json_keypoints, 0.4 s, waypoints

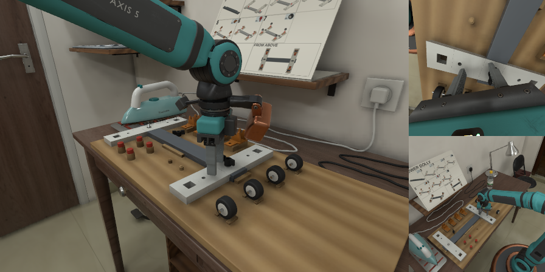R 503 124 816, 0 -1 -100, 62 78 0, 51. Camera 315 -322 1084, 32 87 -38, 94 -35 -2
{"arm": {"points": [503.2, 124.6, 936.4, 481.2, 96.0, 816.5, 525.6, 151.8, 816.3]}}

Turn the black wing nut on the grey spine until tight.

{"arm": {"points": [543.0, 116.4, 936.1, 520.8, 88.1, 816.1, 565.2, 144.3, 816.0]}}
